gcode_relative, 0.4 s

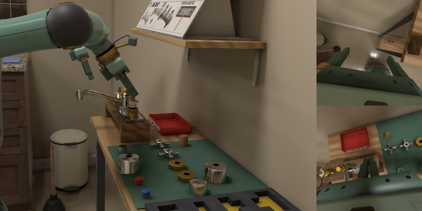R 552 -149 145, 57 0 -82, 0 -100 0, 7. L 473 309 120, 34 0 -94, 0 -100 0, 110. Base. Camera 298 -1183 385, 30 92 -25, 95 -30 4

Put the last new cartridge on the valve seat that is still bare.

T1 G91 G1 X0.8 Y0.0 Z-3.2 A0.0 B0.0 C0.0 S0.0
